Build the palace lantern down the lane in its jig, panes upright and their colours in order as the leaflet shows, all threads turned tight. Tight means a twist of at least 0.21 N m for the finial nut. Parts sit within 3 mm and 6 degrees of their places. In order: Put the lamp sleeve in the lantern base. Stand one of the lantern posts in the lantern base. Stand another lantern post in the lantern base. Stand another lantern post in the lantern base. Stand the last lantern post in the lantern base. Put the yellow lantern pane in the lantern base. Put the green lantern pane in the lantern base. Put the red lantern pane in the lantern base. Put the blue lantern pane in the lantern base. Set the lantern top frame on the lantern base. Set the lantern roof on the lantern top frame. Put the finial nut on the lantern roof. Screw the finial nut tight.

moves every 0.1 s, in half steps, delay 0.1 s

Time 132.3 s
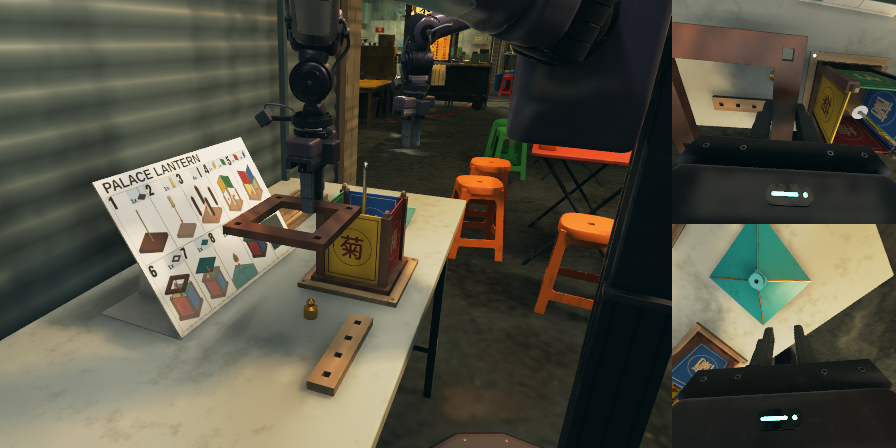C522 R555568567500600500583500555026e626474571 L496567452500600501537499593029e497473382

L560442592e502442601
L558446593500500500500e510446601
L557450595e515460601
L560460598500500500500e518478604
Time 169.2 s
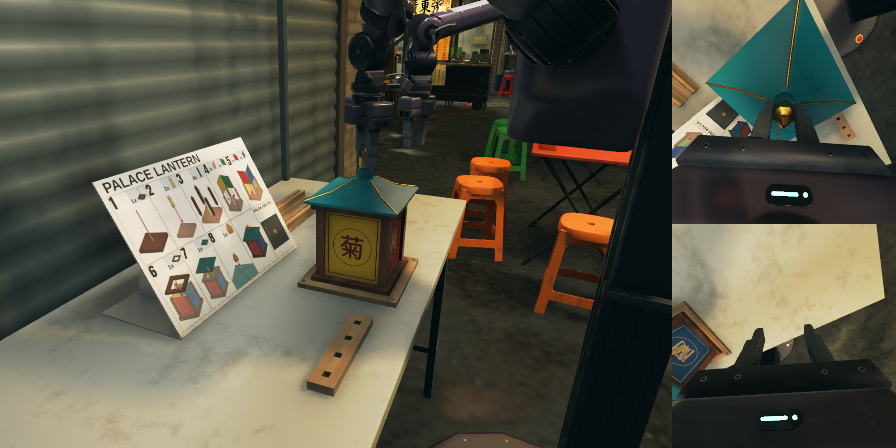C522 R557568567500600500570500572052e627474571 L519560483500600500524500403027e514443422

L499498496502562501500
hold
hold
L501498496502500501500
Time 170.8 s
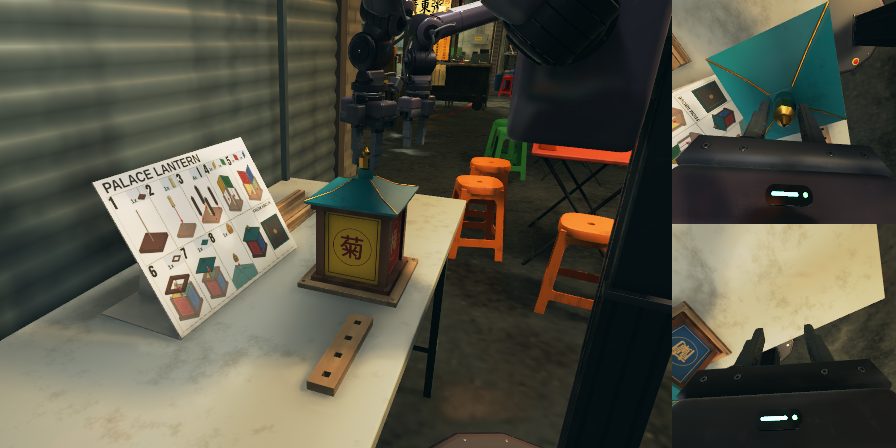C522 R557568567500600500570500572052e627474571 L518560482500600500582500442038e507451419

L501498498502390501500e483524494
L501500498502390501500
L501500496500392500500
L501498496501392498500
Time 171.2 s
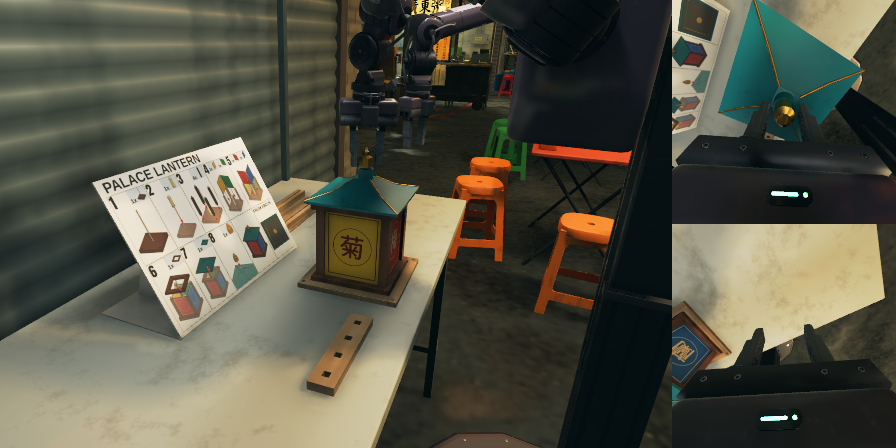C522 R557568567500600500570500572052e627474571 L518560482499600500597501523038e503457417

L501498498502390501500e488522498
L501500496500390500500
L503500497500392500500
L501500496500392500500e489524500
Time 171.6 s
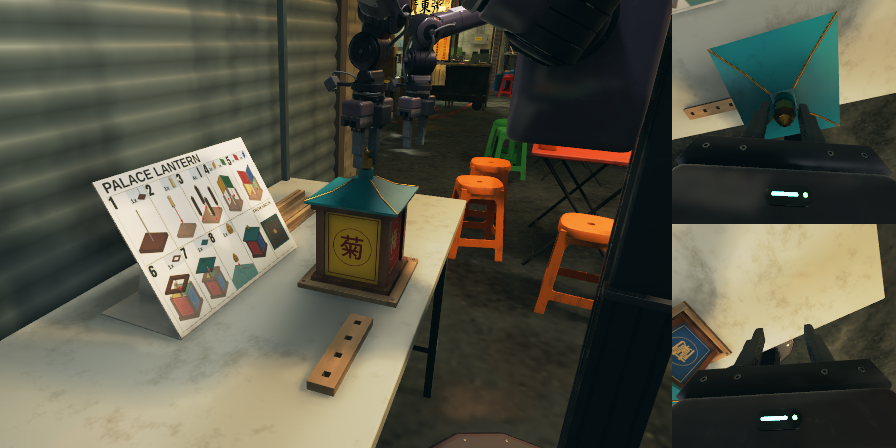C522 R557568567500600500570500572052e627474571 L518560482500600500547500588038e500462416

L501498496500390500500
L501498498500390500500e492518499
L501500498500392500500e501502504
L501500496500392500500e501500503
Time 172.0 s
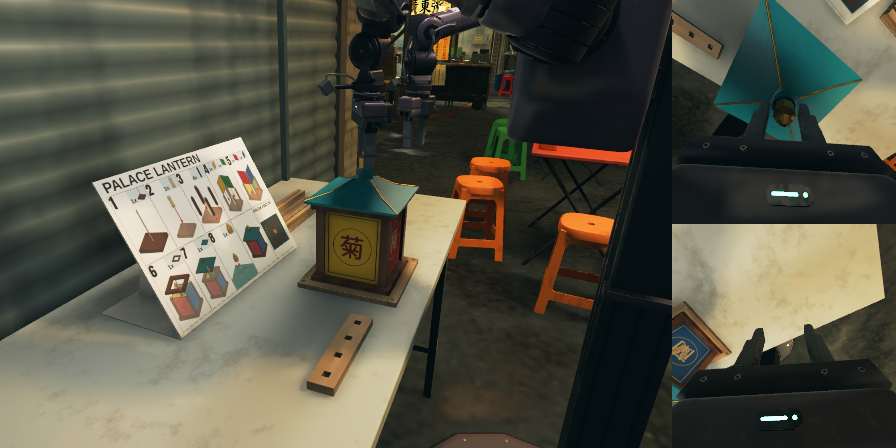C522 R557568567500600500570500572052e627474571 L518560482500600500465500594038e499465416

L501498496502390501500e503494503
L501498496502390501500e501498503
L501498496500390500500e499506504
L501500498501392498500e501500503
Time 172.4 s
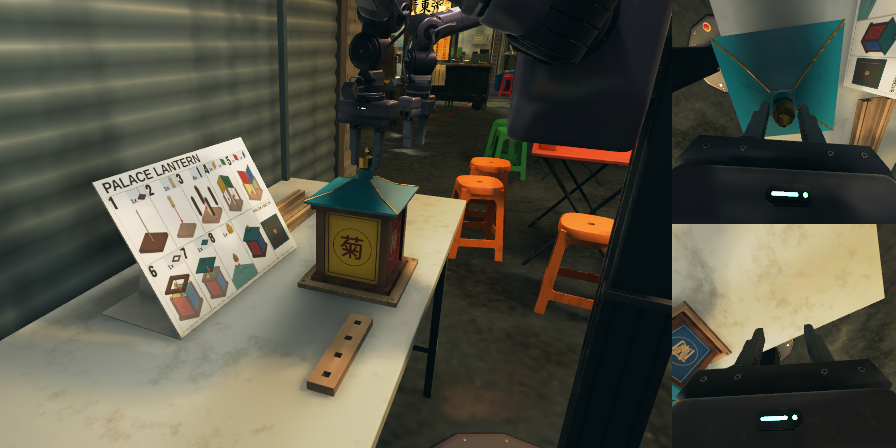C522 R557568567500600500570500572052e627474571 L518560482499600500407499536038e499465416

L501500498501392498500
L501498496500390500500e492520499
L501498496500398500462
L501498498502438501500
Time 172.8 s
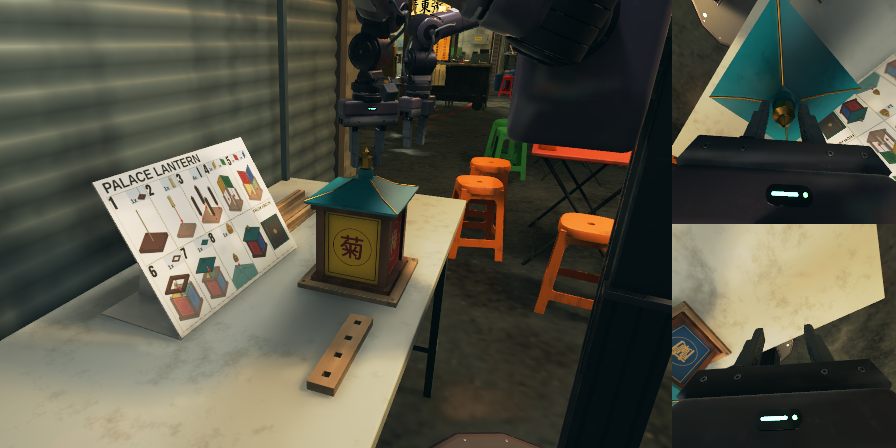C522 R557568567500600500570500572052e627474571 L518560482500600500411500455038e498468415

L501500496
L501500496500498500500
hold
hold
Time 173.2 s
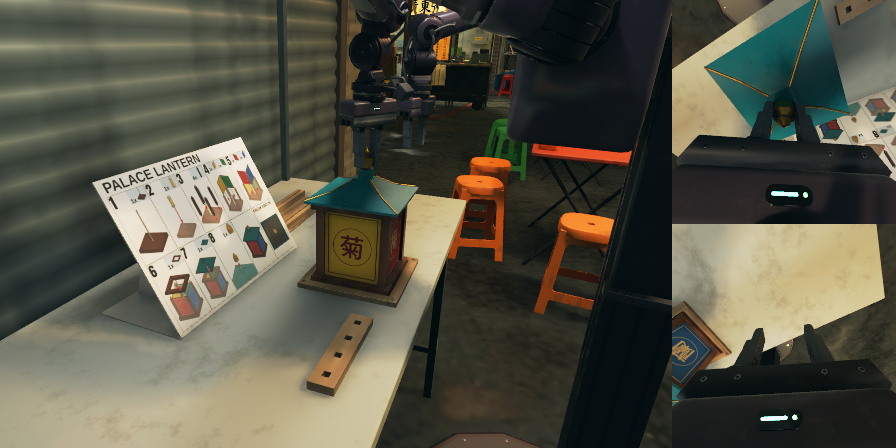C522 R557568567500600500570500572052e627474571 L519560482500600500420500440027e498469415

L501498496500508500500
L501498496500546500500e507484505
L501500496500588500500
L501500496500606500500
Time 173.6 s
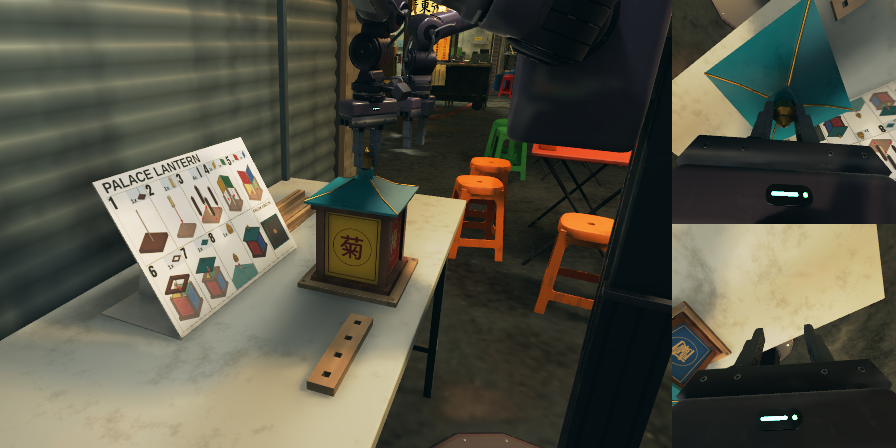C522 R557568567500600500570500572052e627474571 L518560482500600500408500461027e499466415

L501500496500610500500e512476509
L501500496499610502500
L501500496499608502500
L501500496499608502500e514476509
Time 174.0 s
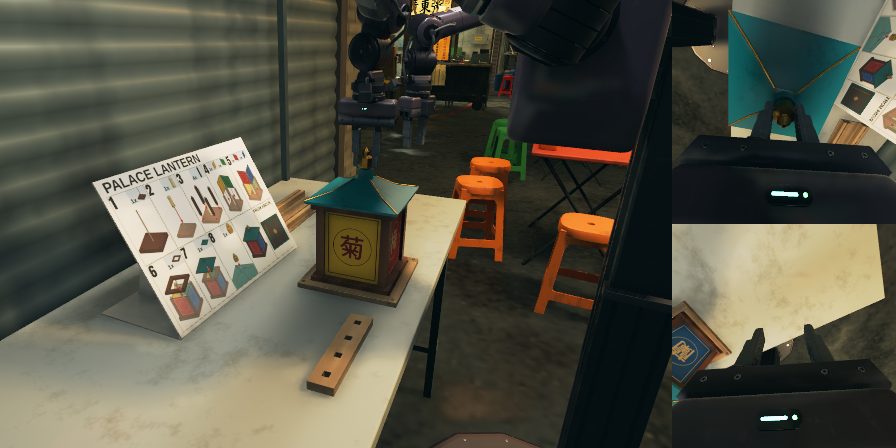C522 R557568567500600500570500572052e627474571 L518560482500600500410500543027e501461416

L501500496499610502500
L501500496499610502500
L501500496499610502500e517474512
L501500496499608502500
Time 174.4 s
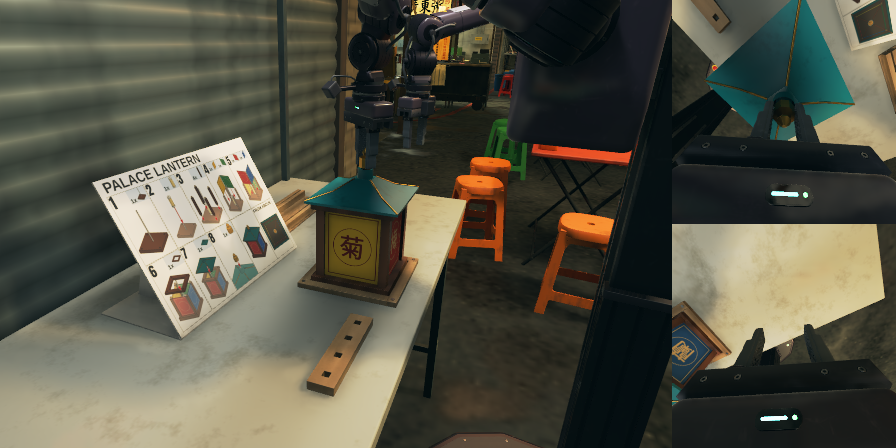C522 R557568567500600500570500572052e627474571 L518560482500600500473500596027e504455417

L501500496499608502500
L501500496500610500500e519474511
L501500496500610500500
L501500496499610502500
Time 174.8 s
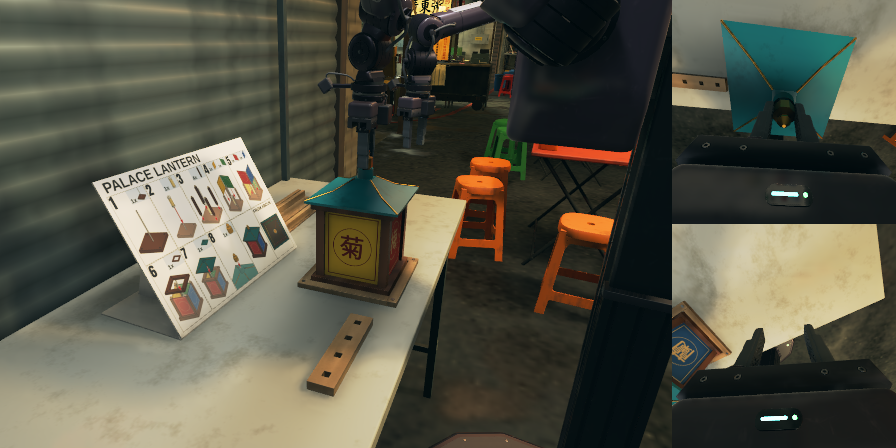C522 R557568567500600500570500572052e627474571 L518560483500600500554500584027e508449419

L501500496499608502500
L501500496499608502500e526474516
L501500496499610502500
L501500496499610502500e516488510
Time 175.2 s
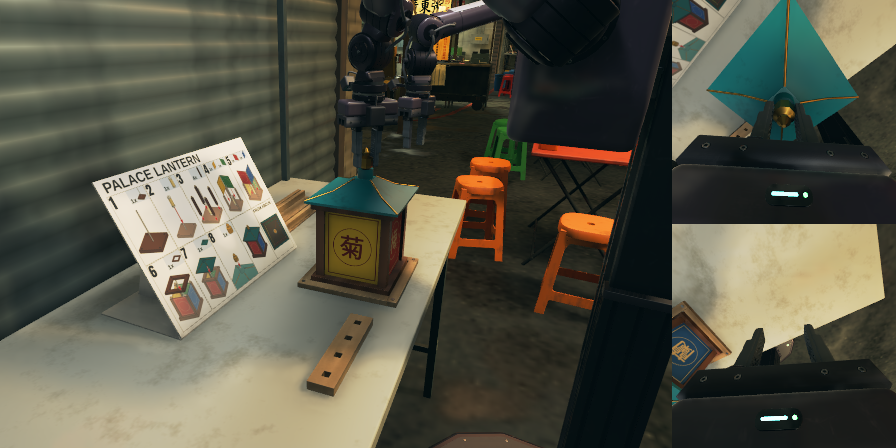C522 R557568567500600500570500572052e627474571 L518561483500600500599500516027e514444421

L501500496499610502500
L499500496499608502500e501502504
L499500496499608502500e495506502
L499500496502610501500e497502503
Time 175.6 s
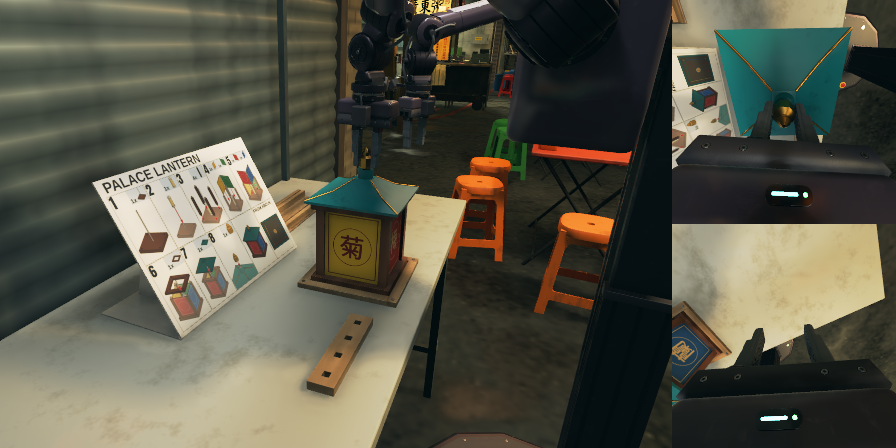C522 R557568567500600500570500572052e627474571 L519561483500600500577500437027e514443422

L499500496502610501500e497502503
L499500496500608500500e501502504
L499500496500600500500
L499500496502562501500
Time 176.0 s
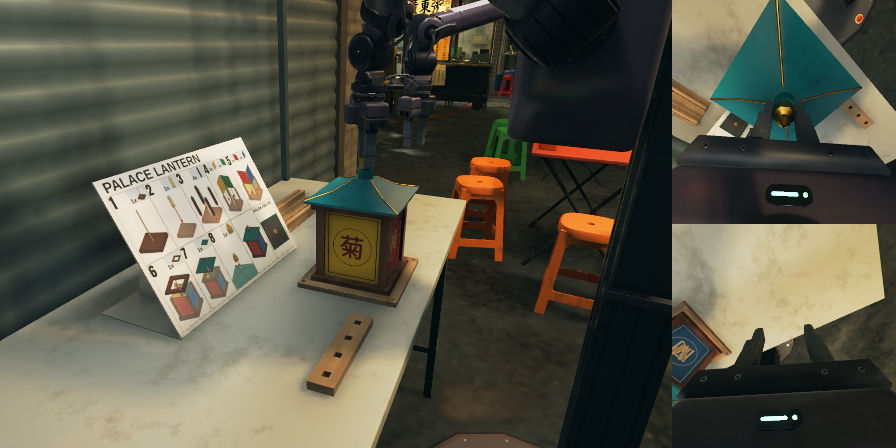C522 R557568567500600500570500572052e627474571 L519561482500600500505500400027e516442422

L499500496502522501500
hold
hold
L499500496502498501511
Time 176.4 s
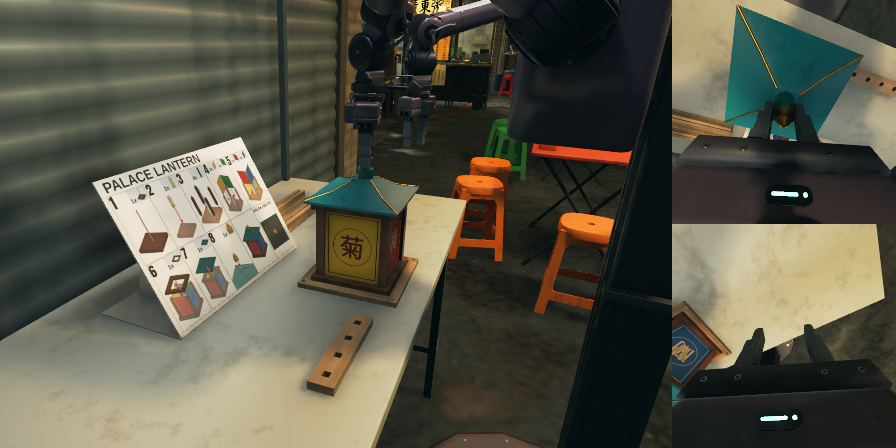C522 R557568567500600500570500572052e627474571 L519561482500600500485500401027e516442423

hold
hold
hold
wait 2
L502498501500492500500
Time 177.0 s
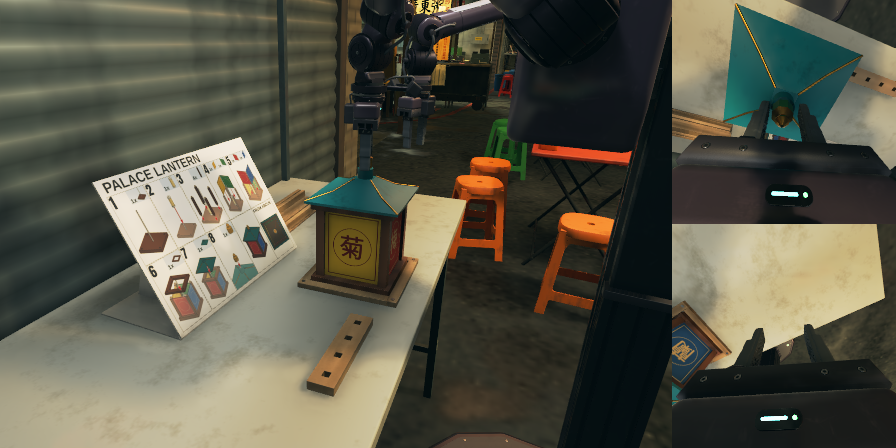C522 R557568567500600500570500572052e627474571 L518561482500600500486500401038e516442422

L502498501500452500500
L501498498500410500500
L501498496500394500500
L501500496500392500500
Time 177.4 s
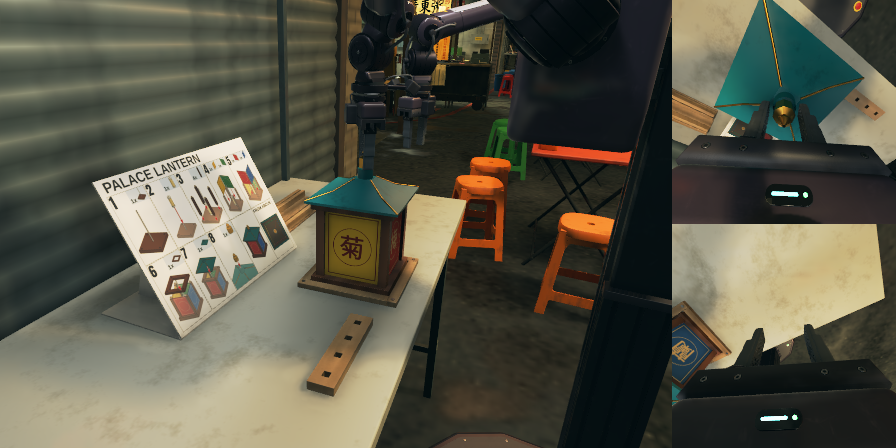C522 R557568567500600500570500572052e627474571 L518561482500600500532500405038e512446421

L501500496502390501500
L501498496502392501500e481524495
L501498496500392500500
L501500498500390500500
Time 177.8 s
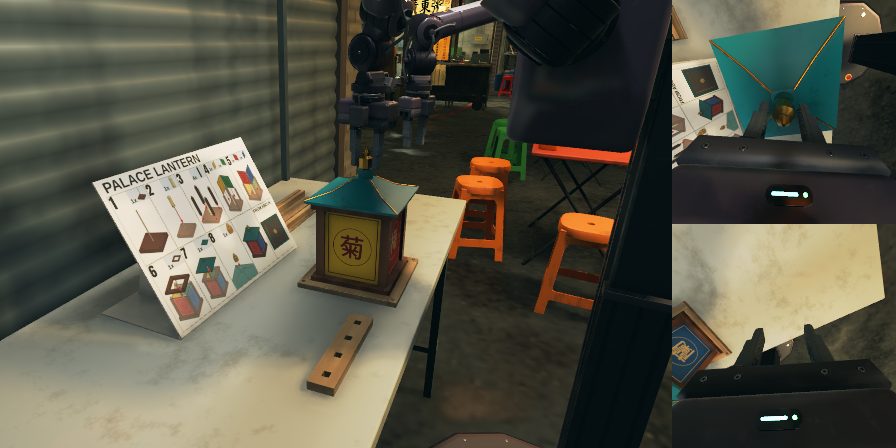C522 R557568567500600500570500572052e627474571 L518561482500600500592500461038e507451418

L501500498500390500500
L501498498500392500500e486524497
L501498496502392501500
L501500496502392501500
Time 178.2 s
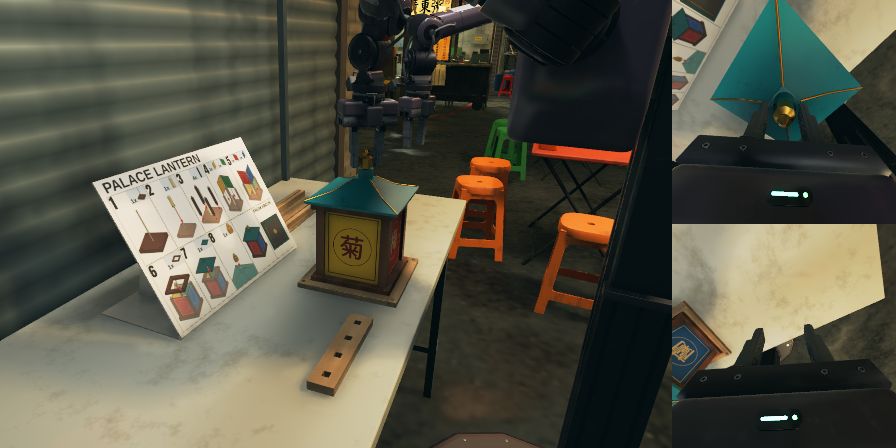C522 R557568567500600500570500572052e627474571 L518561483500600500590500543038e503457417

L501500496500392500500e487524500
L501500496500392500500
L501500498500390500500
L501498498500390500500e488524498
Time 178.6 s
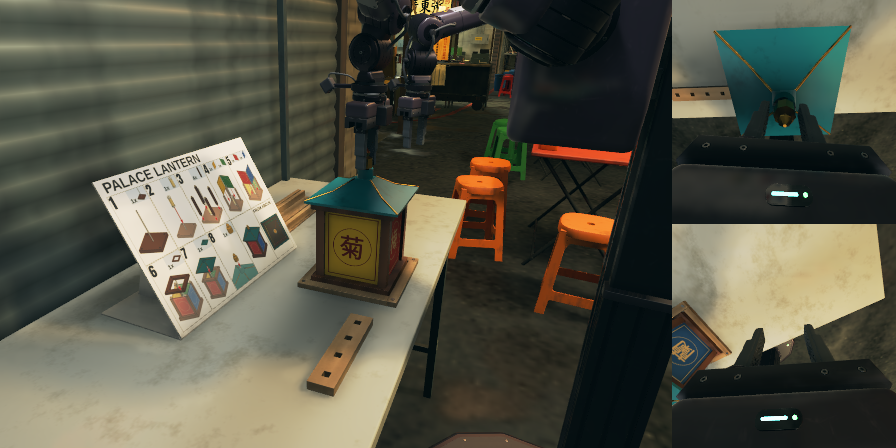C522 R557568567500600500570500572052e627474571 L518561482499600500528500596038e500463416

L501498496500390500500
L501500496500392500500e496510501
L501500496502392501500e503496503
L501498496500390500500
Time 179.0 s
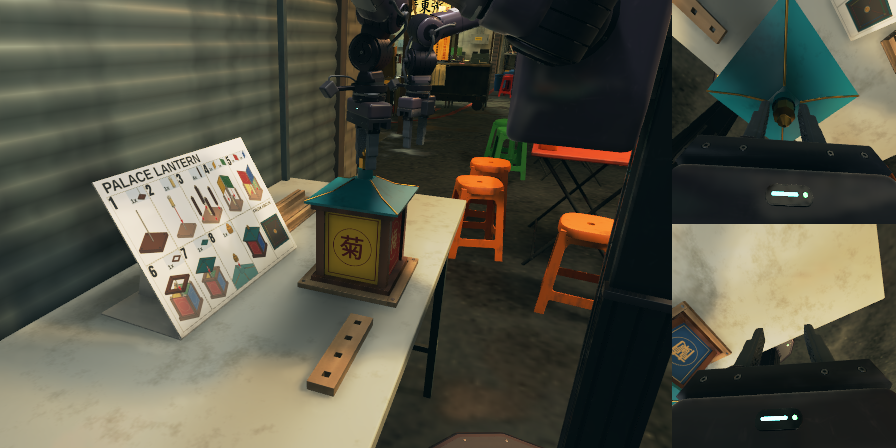C522 R557568567500600500570500572052e627474571 L518561482500600500446500584038e499465415

L503498499501390498500e501500504
L501500498500392500500e501496503
L501498496500392500500e503494503
L501498496500390500500e501498503
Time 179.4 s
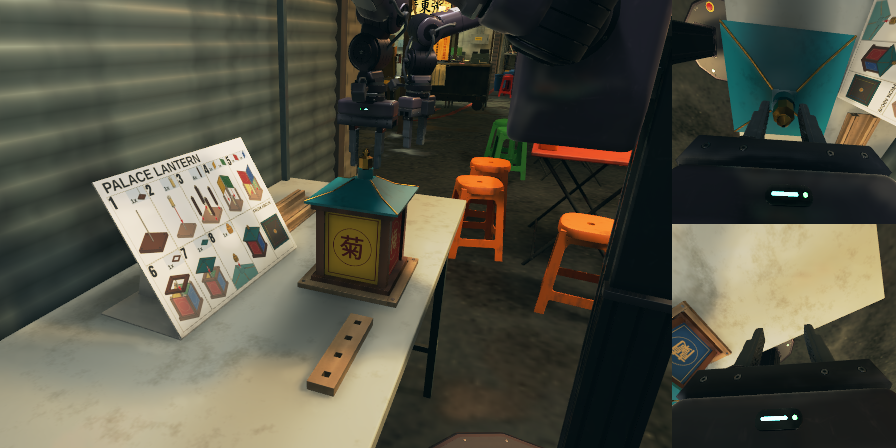C522 R557568567500600500570500572052e627474571 L518561482500600500401500516038e499465416

L501498498502390501500
L501500498502400501462e492520499
L499500496500438500500
hold
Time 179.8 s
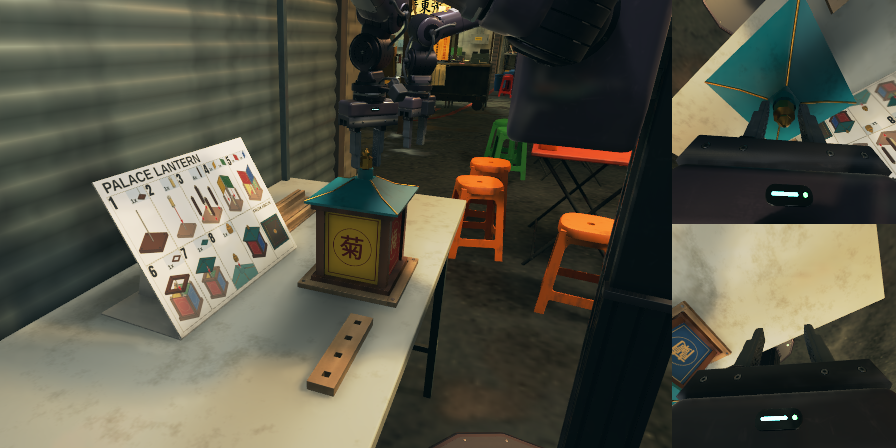C522 R557568567500600500570500572052e627474571 L518561482499600500418499443038e498467415

hold
L502500494500500500500
hold
L502500494500508500500
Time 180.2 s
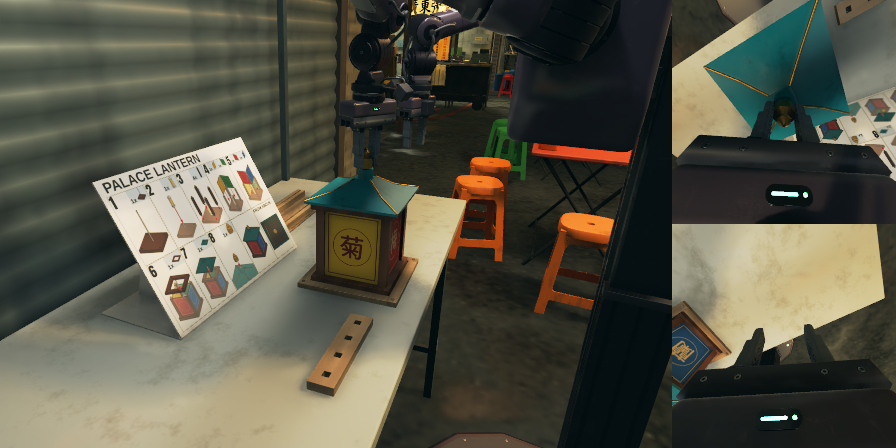C522 R557568567500600500570500572052e627474571 L518561483499600500420500439027e498467415

L502500494500548500500
L501500496500588500500e509482505
L501500496500606500500
L502500494500610500500
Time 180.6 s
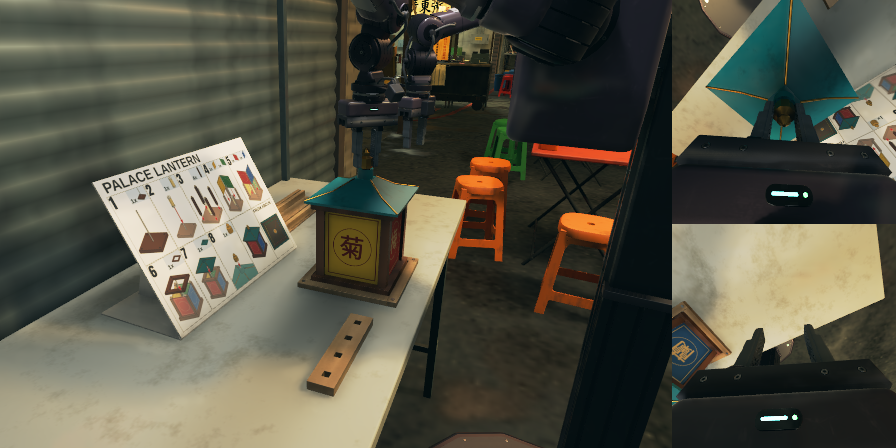C522 R557568567500600500570500572052e627474571 L518561483500600500402500481027e500464416

L501500496500610500500e512476509
L501500496499610502500
L499500496499610502500
L499500496499610502500e516474510
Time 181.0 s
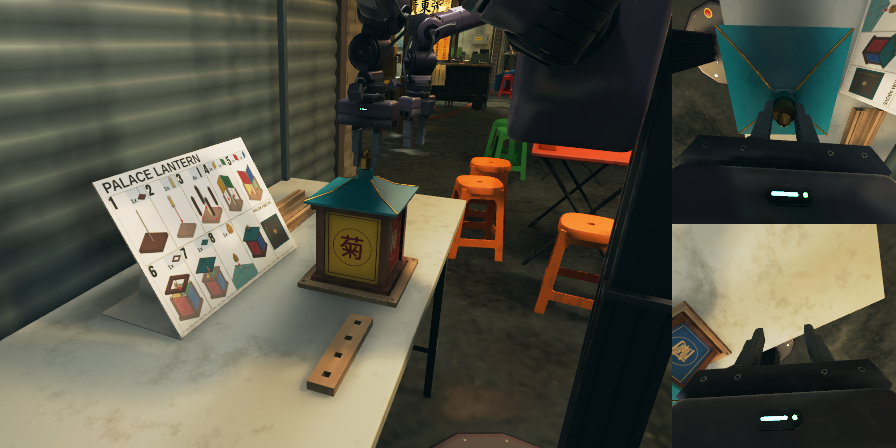C522 R557568567500600500570500572052e627474571 L519561483500600500421500561027e502459416

L499500496499610502500
L499500496499610502500
L499500496499608502500e519474513
L499500496499608502500
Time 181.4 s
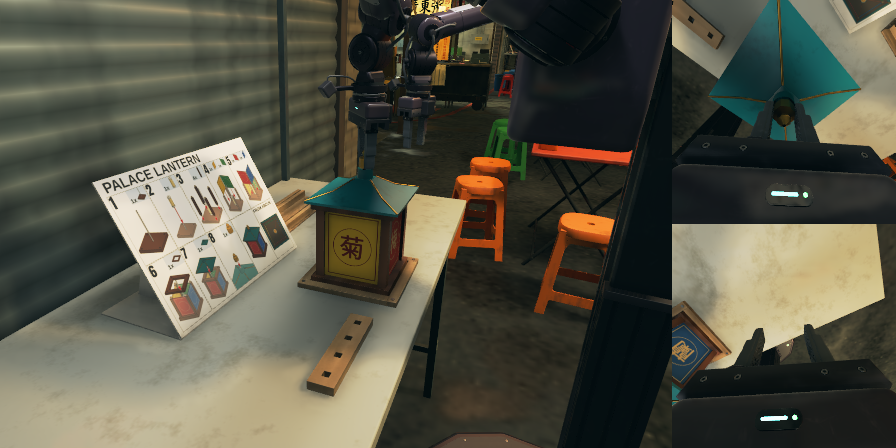C522 R557568567500600500570500572052e627474571 L519561483500600500494500600027e506453418

L499500496499610502500
L499500496499610502500e522474514
L499500496499608502500
L501500496499608502500
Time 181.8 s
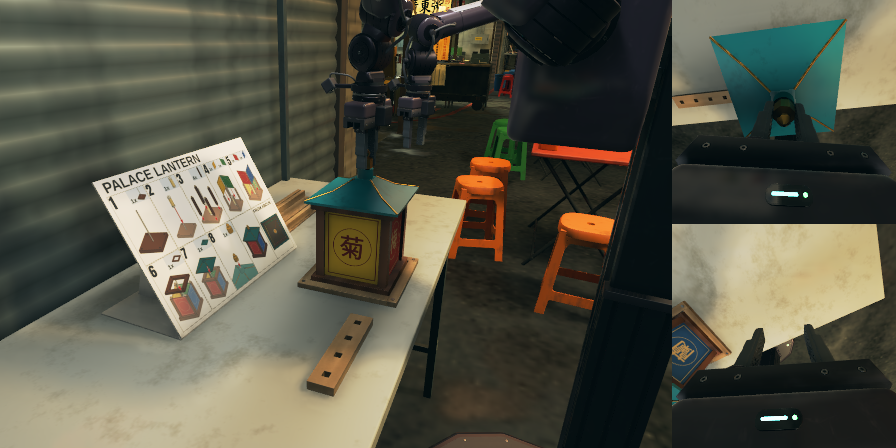C522 R557568567500600500570500572052e627474571 L519561482500600500570500571027e510447420

L501500496499610502500e528476516
L501500496499610502500e521484514
L501500496499610502500
L501500496499610502500e504498508
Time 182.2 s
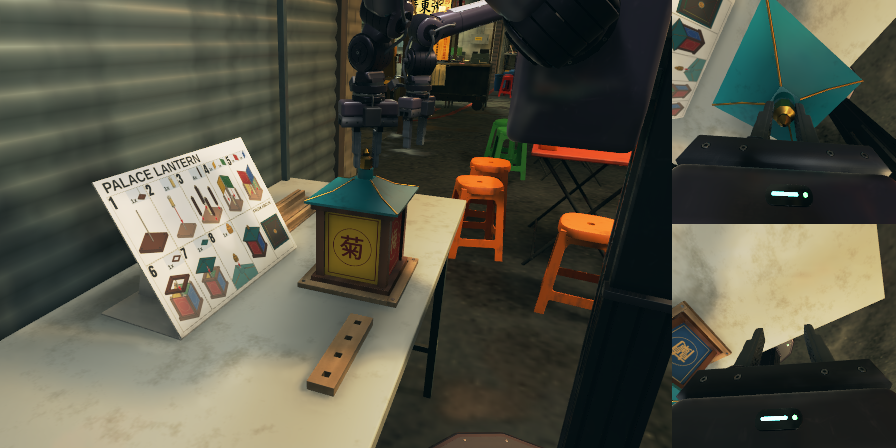C522 R557568567500600500570500572052e627474571 L518561482500600500600500494027e514443422

L501500496501608503500
L501500496501608503500e499504504
L501500496499610502500e496504505
L501500496500610500500e496504505
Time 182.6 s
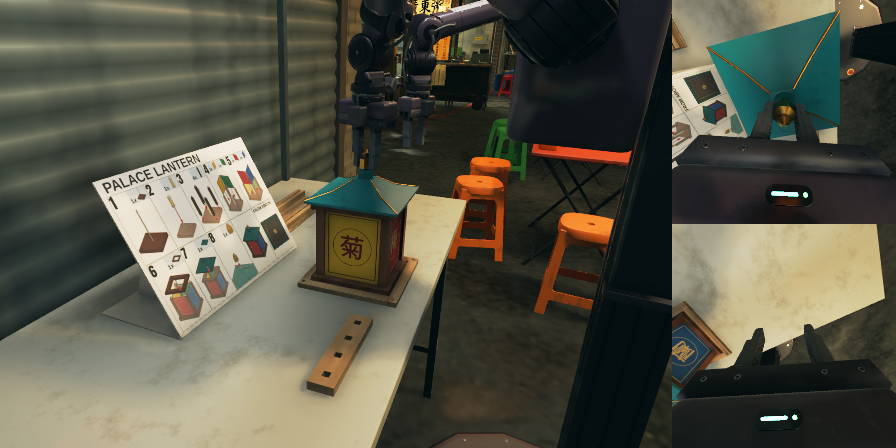C522 R557568567500600500570500572052e627474571 L518561482500600500562500422027e514443422

L501500496502608501500
L501500496502602501500
L501500496500562500500
L501500496502520501500
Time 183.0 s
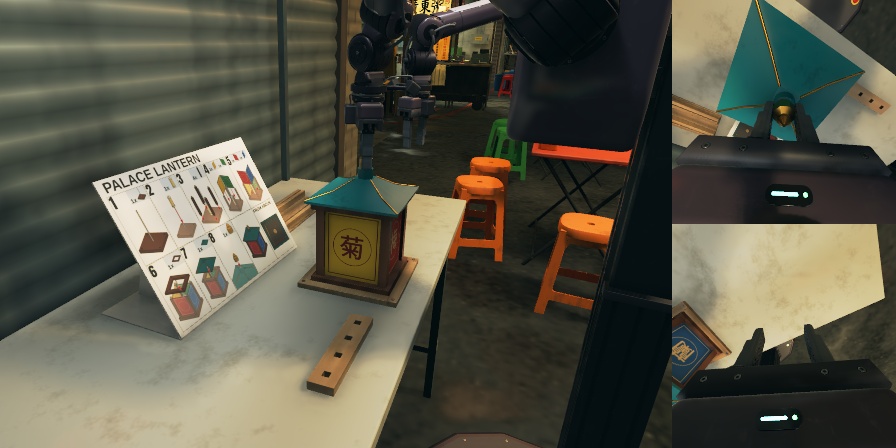C522 R557568567500600500570500572052e627474571 L518561482500600500490500401027e517441423

hold
hold
L501500496500500500511
hold
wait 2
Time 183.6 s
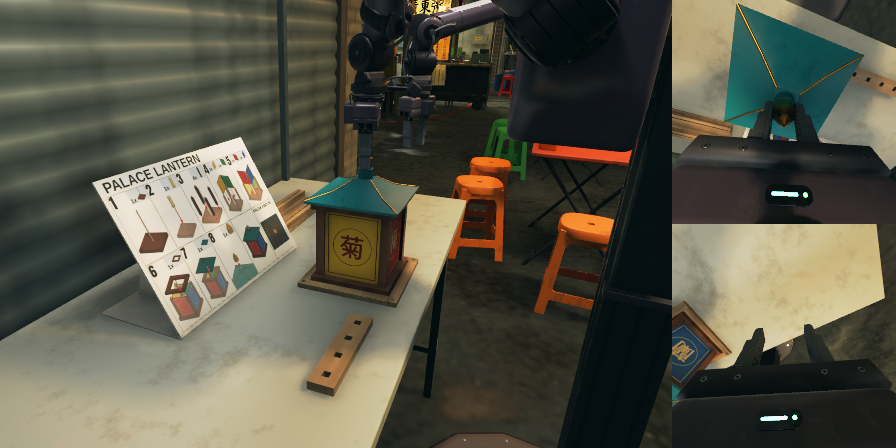C522 R557568567500600500570500572052e627474571 L518561482500600500486500401027e517441423

hold
hold
L501498498502492501500
L501498498502452501500
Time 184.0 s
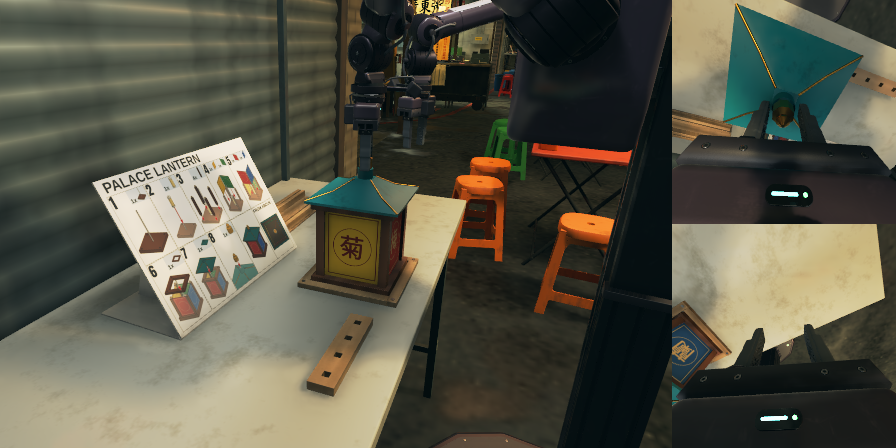C522 R557568567500600500570500572052e627474571 L518561482500600500487500401038e517441423

L501498498500410500500
L501500498500394500500
L501500496500392500500
L501498496502392501500
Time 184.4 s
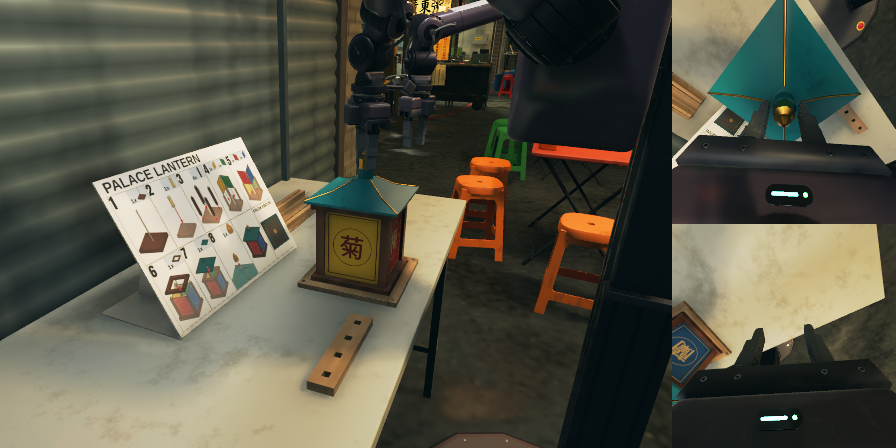C522 R557568567500600500570500572052e627474571 L518561482500600500551500414038e511447421

L501498498502392501500e481524493
L501500496500390500500
L501500496500390500500
L501498498500390500500
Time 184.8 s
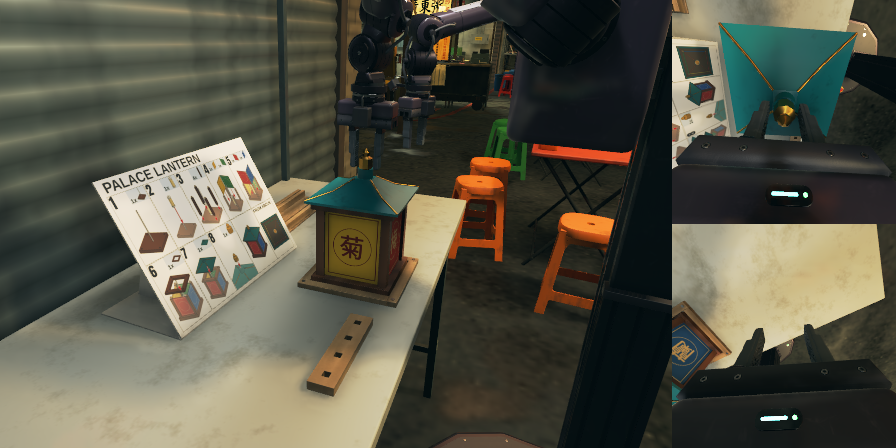C522 R557568567500600500570500572052e627474571 L518561482500600500598500481038e506452418

L501498498500392500500e484524496
L501500496502392501500
L503500497502392501500
L501498496500392500500e487524500
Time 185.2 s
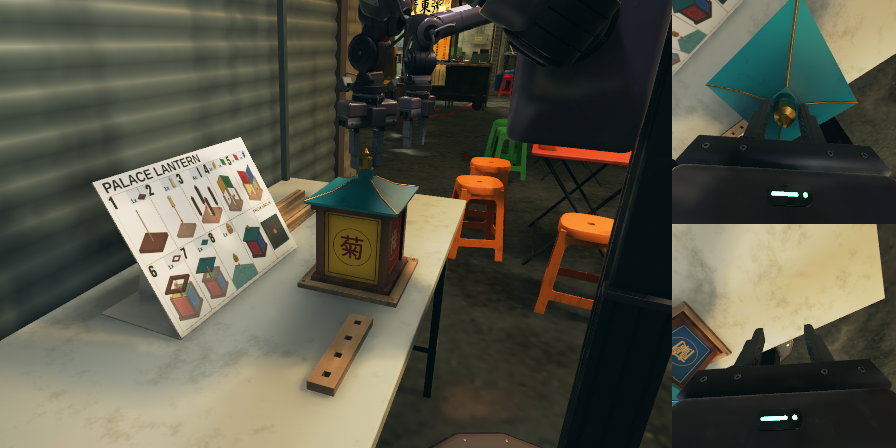C522 R557568567500600500570500572052e627474571 L518561482499600500579500561038e502458417

L501498496500390500500
L501500498500390500500
L501500498500392500500e489524500
L501500496500392500500
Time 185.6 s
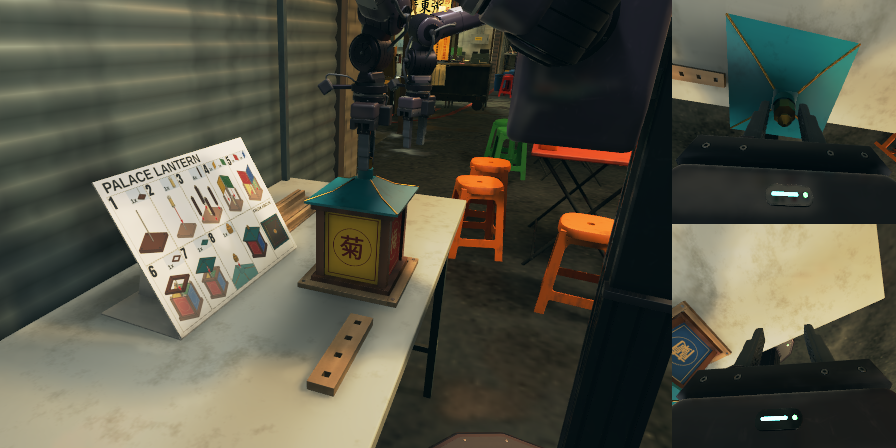C522 R557568567500600500570500572052e627474571 L518561482500600500507500600038e500464416

L501498496502390501500e492520499
L501498496502390501500e501500503
L501500496501392498500
L501500498501392498500e499502502
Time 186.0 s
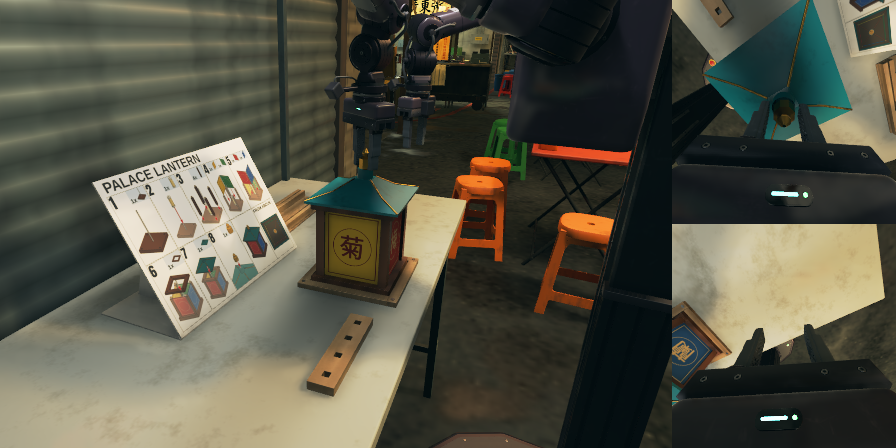C522 R557568567500600500570500572052e627474571 L518561482499600500430499571038e499466415

L501500498500390500500e502494505
L501498496500390500500
L503498497500392500500e499502502
L501500496500390500500e501496503
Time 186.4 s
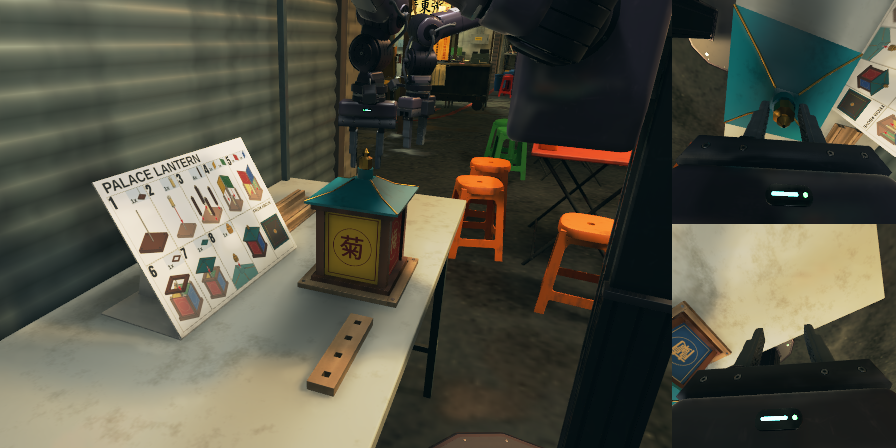C522 R557568567500600500570500572052e627474571 L519561482500600500400500495038e499466416

L501498496500398500462
L501498496500438500500
hold
hold
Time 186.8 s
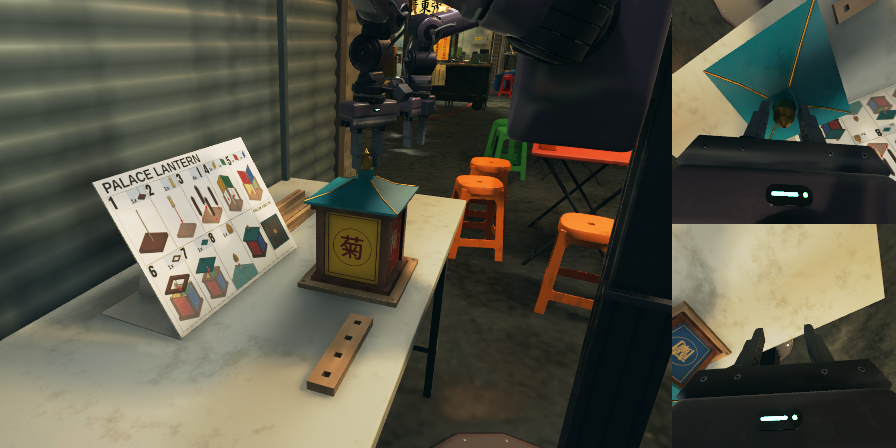C522 R557568567500600500570500572052e627474571 L519561482499600500420499440028e498467416

hold
hold
L501500498500508500500
L501500498500544500500e504488501
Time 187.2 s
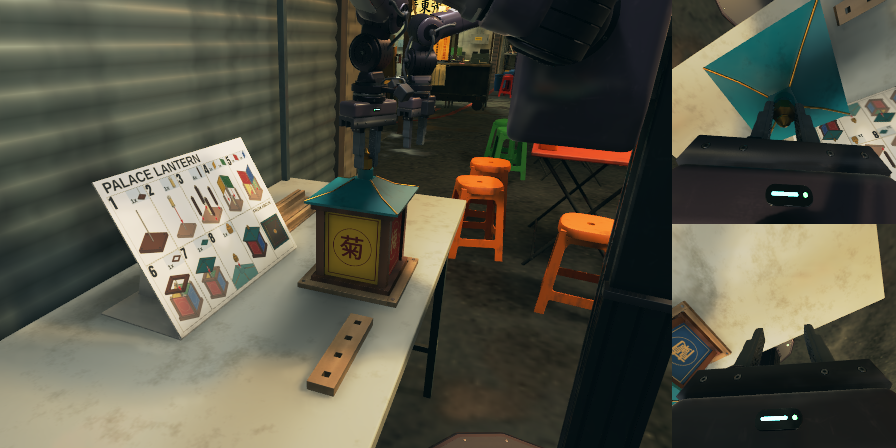C522 R557568567500600500570500572052e627474571 L519561482499600500419499442027e498467416

L501500498500584500500
L501500498500602500500e509478503
L501500496500606500500
L501500496500606500500e511478506
